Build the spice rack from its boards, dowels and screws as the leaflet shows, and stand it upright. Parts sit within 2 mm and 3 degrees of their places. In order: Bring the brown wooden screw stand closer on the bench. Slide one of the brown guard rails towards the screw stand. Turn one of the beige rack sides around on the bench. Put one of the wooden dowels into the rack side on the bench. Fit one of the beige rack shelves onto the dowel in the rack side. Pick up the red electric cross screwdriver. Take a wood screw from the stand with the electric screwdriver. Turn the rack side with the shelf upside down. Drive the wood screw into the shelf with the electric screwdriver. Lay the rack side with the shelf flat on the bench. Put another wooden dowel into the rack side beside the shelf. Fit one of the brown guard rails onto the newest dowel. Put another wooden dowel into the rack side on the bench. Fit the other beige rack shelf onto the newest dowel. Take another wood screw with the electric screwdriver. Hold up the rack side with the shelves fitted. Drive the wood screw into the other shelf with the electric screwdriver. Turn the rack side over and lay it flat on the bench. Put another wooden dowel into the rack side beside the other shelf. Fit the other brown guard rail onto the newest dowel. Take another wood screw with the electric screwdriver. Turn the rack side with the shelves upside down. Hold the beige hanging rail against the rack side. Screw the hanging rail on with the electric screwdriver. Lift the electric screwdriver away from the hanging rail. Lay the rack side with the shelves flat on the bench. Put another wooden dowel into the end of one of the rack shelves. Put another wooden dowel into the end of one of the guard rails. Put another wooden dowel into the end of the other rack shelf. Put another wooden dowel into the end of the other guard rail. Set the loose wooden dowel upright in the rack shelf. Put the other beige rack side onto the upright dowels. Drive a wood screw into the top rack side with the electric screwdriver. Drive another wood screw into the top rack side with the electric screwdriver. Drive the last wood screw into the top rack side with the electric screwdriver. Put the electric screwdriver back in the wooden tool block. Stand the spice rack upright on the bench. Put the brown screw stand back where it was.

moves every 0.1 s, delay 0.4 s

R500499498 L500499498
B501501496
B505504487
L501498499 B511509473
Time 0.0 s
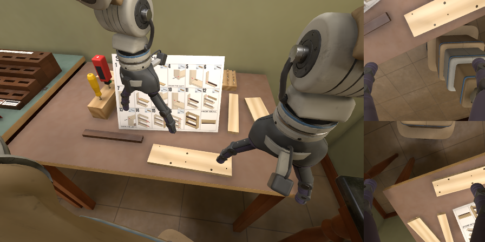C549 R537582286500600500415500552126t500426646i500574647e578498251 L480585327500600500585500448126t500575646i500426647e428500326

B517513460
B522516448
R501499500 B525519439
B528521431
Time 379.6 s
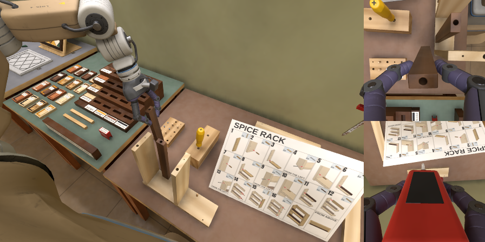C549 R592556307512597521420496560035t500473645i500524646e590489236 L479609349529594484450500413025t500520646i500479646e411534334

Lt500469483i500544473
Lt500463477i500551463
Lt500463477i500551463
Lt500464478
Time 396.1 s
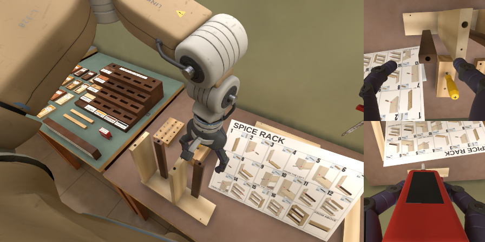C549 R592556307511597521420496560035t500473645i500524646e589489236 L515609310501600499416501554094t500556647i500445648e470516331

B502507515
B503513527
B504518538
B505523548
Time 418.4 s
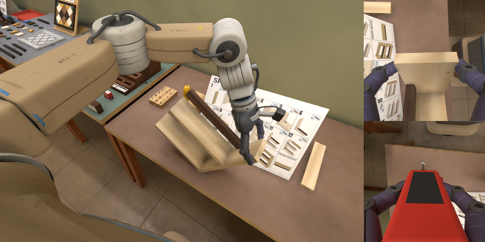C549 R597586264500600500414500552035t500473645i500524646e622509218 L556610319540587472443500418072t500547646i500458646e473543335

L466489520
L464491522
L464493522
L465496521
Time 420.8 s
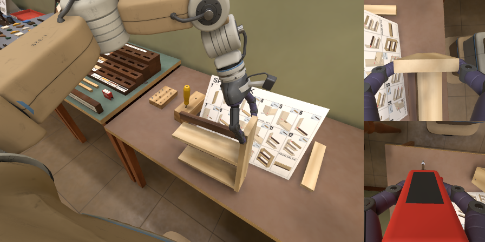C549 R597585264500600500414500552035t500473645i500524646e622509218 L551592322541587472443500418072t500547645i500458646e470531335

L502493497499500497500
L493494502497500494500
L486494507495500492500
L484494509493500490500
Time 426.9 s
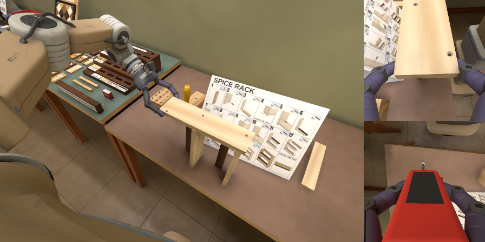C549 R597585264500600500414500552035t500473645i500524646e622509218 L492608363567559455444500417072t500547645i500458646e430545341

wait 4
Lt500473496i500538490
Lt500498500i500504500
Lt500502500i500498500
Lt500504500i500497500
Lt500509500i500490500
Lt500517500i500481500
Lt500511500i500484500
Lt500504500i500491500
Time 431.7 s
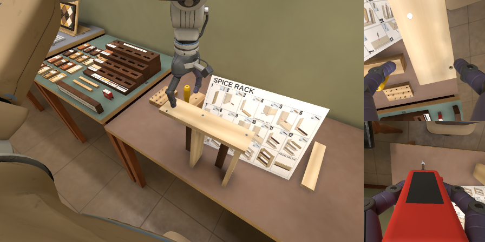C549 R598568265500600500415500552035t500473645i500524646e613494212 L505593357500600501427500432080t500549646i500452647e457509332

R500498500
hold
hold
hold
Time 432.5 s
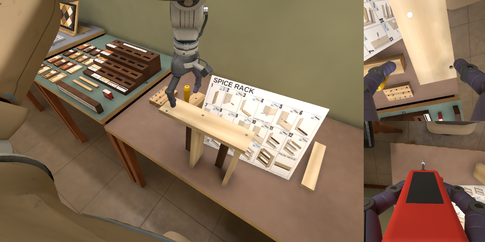C549 R598568265500600500415500552035t500473645i500524646e613494213 L505593357500600500427500432080t500549646i500452647e457509332

B511502458
B513503449
B515503440
B516503433
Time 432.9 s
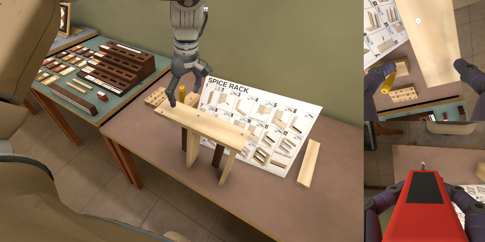C549 R598568265500600500415500552035t500473645i500524646e613494213 L505593357500600500427500432080t500549646i500452647e458510332

B518503427
B519504423
B520504420
B520504420
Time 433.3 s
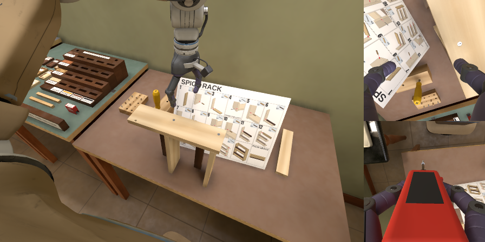C549 R598568265500600500415500552035t500473645i500524646e613494213 L505593357500600500427500432080t500549646i500452647e458509332

B520503421
B520503422
B518503429
B516503434
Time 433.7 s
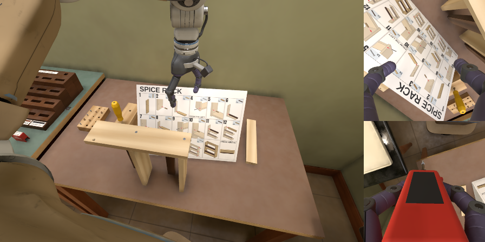C549 R598568265500600500415500552035t500473645i500524646e613494212 L505593357500600500427500432080t500549646i500452647e457509332

B515503440
B513503449
B510503458
B508502467
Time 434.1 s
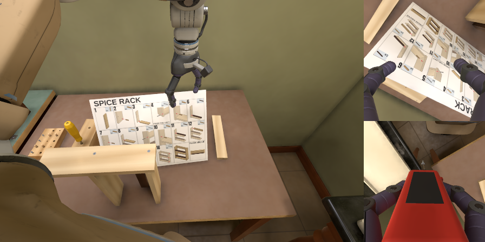C549 R598568265500600500415500552035t500473645i500524646e612494212 L505593357499600500427500432080t500549646i500452647e457509332

B505501479
B503500490
hold
hold
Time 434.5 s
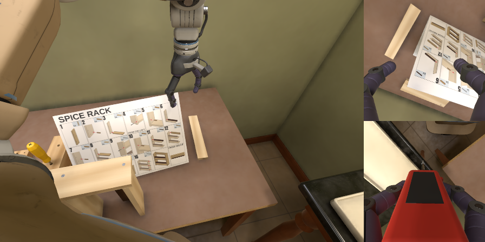C549 R598568265500600500415500552035t500473645i500524646e612494212 L505593357499600500427500432080t500549646i500452647e457509332

hold
L502511499502503501500
L506525498504507502500
L510539497506511503500
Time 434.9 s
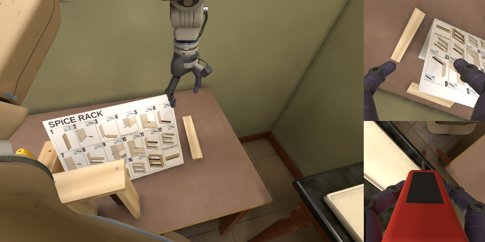C549 R598568265500600500415500552035t500473645i500524646e613494213 L505593357500600501427500432080t500549646i500452647e457509332

L512549496507514503500
L514556496509516504500
L514558496509516504500
L514558497509516504500e529545499
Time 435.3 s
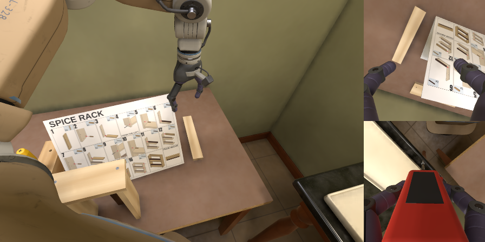C549 R598568265500600500415500552035t500473645i500524646e613494213 L507603357497600506421501439080t500549646i500452647e461514333

L514559497510517504500e526550497
L514557497510516503500e524554494
L512551497509514503500e517553491
L509540497507512502500e514542490
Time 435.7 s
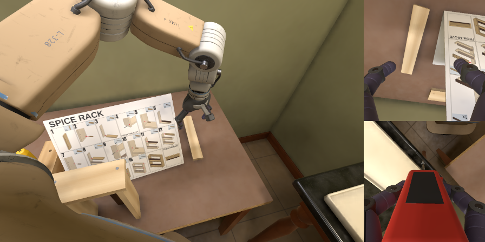C549 R598568265500600500415500552035t500473645i500524646e612494213 L513628356493598518409502459080t500549646i500452647e473530334

L505527498505509502500e509530491
L502512499
hold
hold
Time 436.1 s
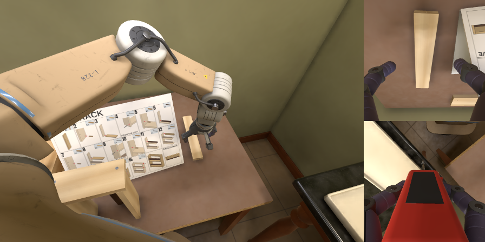C549 R598568265500600500415500552035t500473645i500524646e612493213 L519650355494595531402500479080t500549646i500452647e481550330

hold
hold
hold
L498499500
hold
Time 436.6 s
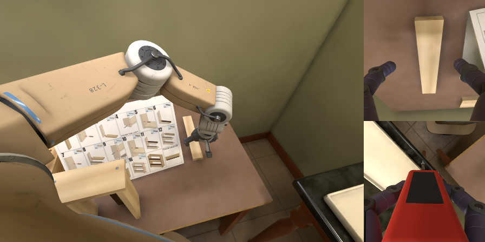C549 R598568265500600500415500552035t500473645i500524646e612494213 L520654355494594533401500483080t500549646i500452647e482554329

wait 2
L501510499
L502521499500501499500
L502525499501501499500
L501524499
L500521499e504523489
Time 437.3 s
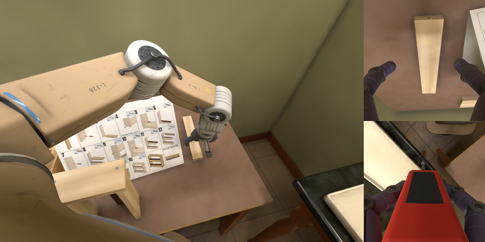C549 R598568265500600500415500552035t500473645i500524646e612494213 L520656355494594533401500483080t500549646i500452647e483556329

L499516499e502519491
L498508499
L498501499
L498499499
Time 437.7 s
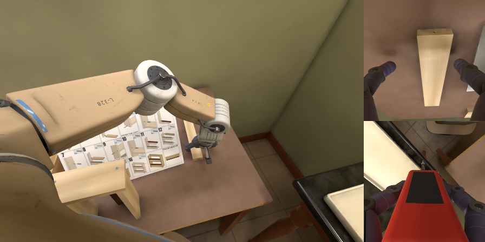C549 R598568265500600500415500552035t500473645i500524646e612494213 L521666355495594534401500484080t500549646i500452647e484565324

hold
Lt500496500i500504500
hold
Li500504500
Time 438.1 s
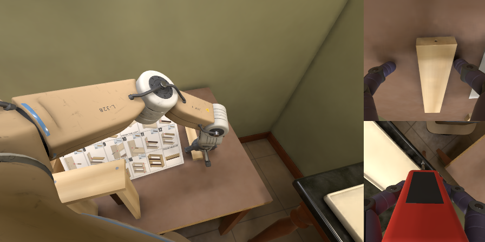C549 R598568265500600500415500552035t500473645i500524646e612494213 L521669355495594534401501484080t500549646i500452647e484567324

Lt500498500i500504500
Lt500498500i500505500
Lt500497500
Lt500495500i500505500
Lt500495500i500505500
Lt500495500i500505500
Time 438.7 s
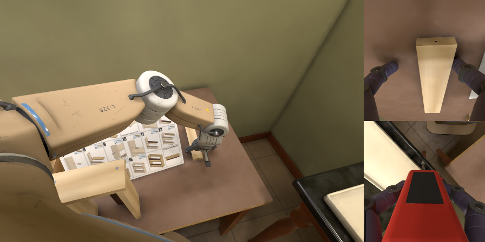C549 R598568265500600500415500552035t500473645i500524646e612494213 L521669355495594534401501484072t500545646i500457647e484567324

Lt500495500i500505500
Lt500495500i500505500
Lt500495500i500505500
Lt500495500i500505500
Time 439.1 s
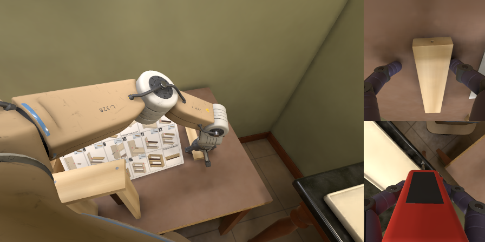C549 R598568265500600500415500552035t500473645i500524646e612494213 L521669355495594534401501484062t500540646i500462647e484567324

Lt500495500i500506500
Lt500495500i500506500
Lt500495500i500506500
Lt500499500i500502500
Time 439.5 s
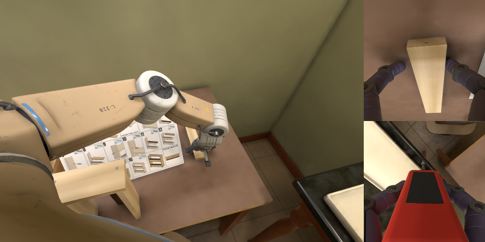C549 R598568265500600500415500552035t500473645i500524646e612494213 L521669355495594534401501484051t500535646i500467647e484567324

Lt500497499i500506498
Lt500493498i500511497
Lt500491498i500513496
hold
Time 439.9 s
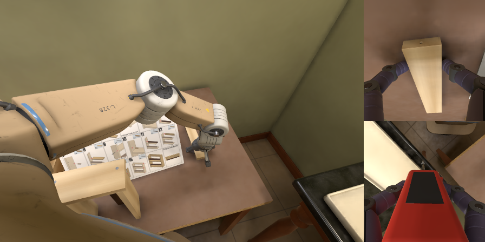C549 R598568265500600500415500552035t500473645i500524646e612494213 L521669355495594534401501484041t500530646i500473647e484567323

hold
L498493501
L498486504
L497478508
L496471511
L496464513
L495459515
L495457516
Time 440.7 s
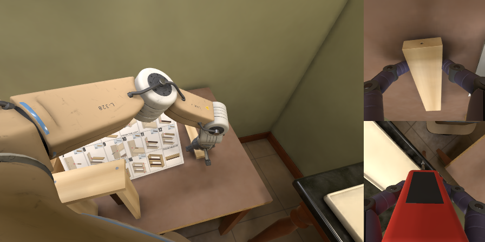C549 R598568265500600500415500552035t500473645i500524646e612494213 L521665357495594534401501484040t500530646i500473646e483564326

L496455517
L496455517
Re499500503 L495455518e498472503
L495456519e498472501
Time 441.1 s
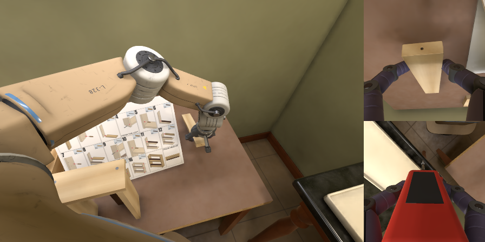C549 R598568265500600500415500552035t500473645i500524646e612494213 L520650363495594534401501484040t500530646i500473646e479553331

L494457519
L494457521
L494458522
L495459523
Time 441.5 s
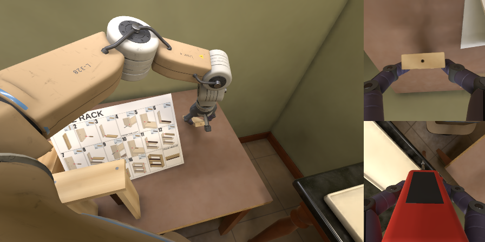C549 R598568265500600500415500552035t500473645i500524646e612494213 L519631371495594534401501484040t500530646i500473646e476540334

L495462521
L495468518
L495473515
L496481510501500501500
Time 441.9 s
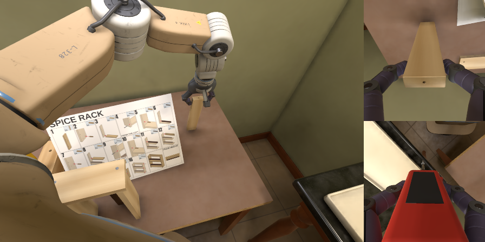C549 R598568265500600500415500552035t500473645i500524646e613494212 L517614380495594534401501484040t500530646i500474646e475531333

L497486506
L498492501
hold
hold
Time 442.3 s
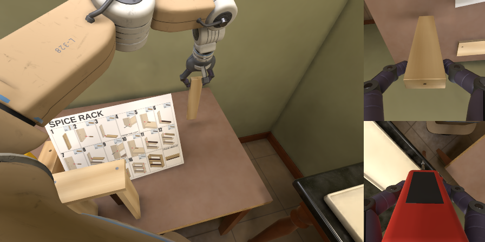C549 R598568265500600500415500552035t500473645i500524646e612494212 L516601388495594534401501484040t500530646i500474646e479528330

hold
L497499498
hold
R498494499e503502506 L497495497e504500499
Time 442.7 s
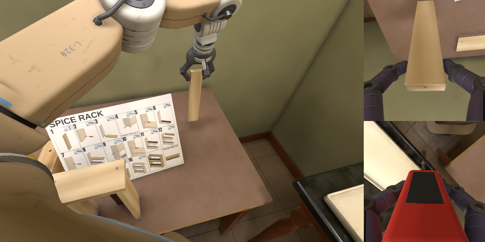C549 R598568265500600500415500552035t500473645i500524646e612494213 L516599390495594534401500484040t500530646i500474646e481528329

R498487499e505498507 L497488497e505495498
R499480499e503488505 L497480498e507490497
R499473499e499479503 L497474497e509486495
R498470499e497476503 L497472497e510484494
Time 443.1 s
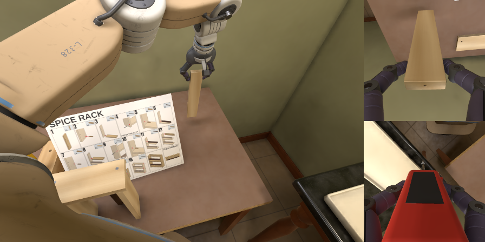C549 R598568265500600500415500552035t500473645i500524646e613494213 L516599390494594534401500484040t500530646i500474646e481527328

R497474499e498478503 L497476496e509485495
R498478499e499480503 L497479497e506485497
R499478499e499480503 L496479497e506485496
R499478499e499479503 L496478497e506484497
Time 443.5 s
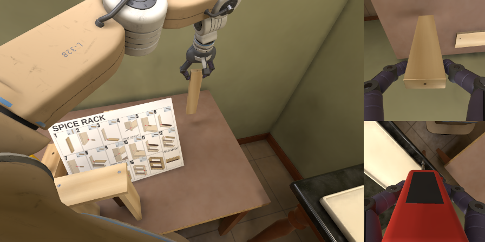C549 R598567265500600500415500552035t500473645i500524646e613494213 L516597390495594534401500484040t500530646i500474646e483528327

R498477499e499479503 L497479496e505484497
R498477499e499479503 L497478496e504483497
R498478499e499480503 L496479496e504483498
R498483499e501482504 L496483497e503485499
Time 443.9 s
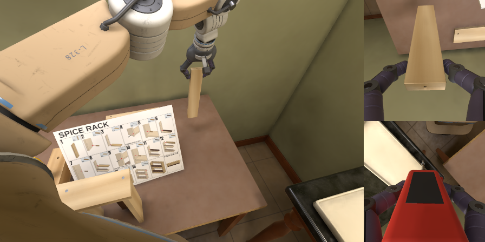C549 R598566265500600500415500552035t500473645i500524646e613494214 L516597391495594534401500484040t500530646i500474646e485530326

R498490499e502489504 L496491497e502492499
hold
L496499496
hold
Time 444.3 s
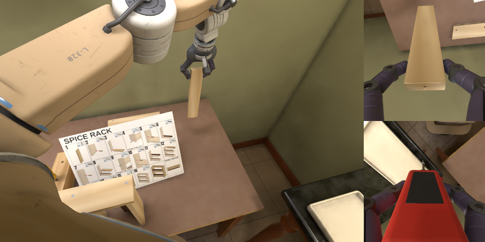C549 R598567265500600500415500552035t500473645i500524646e614494214 L516597391495594534401500484040t500530646i500474646e486531326

hold
hold
B500500501
B500500506
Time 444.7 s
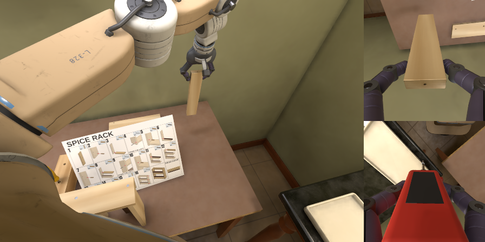C549 R598568265500600500415500552035t500473645i500524646e614496214 L516599391494594534401500484040t500530646i500474646e486532326

B500501513
B500501520
B500502527
B499502533
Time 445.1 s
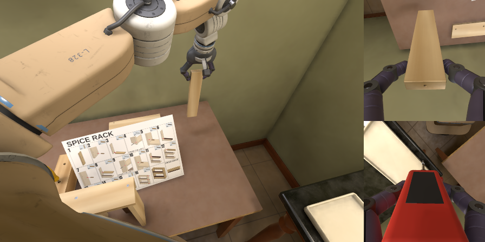C549 R598568265500600500415500552035t500473645i500524646e614496214 L516599391494594534401500484040t500530646i500474646e486532326

B499502538
B499503545
B499503550
B499503556
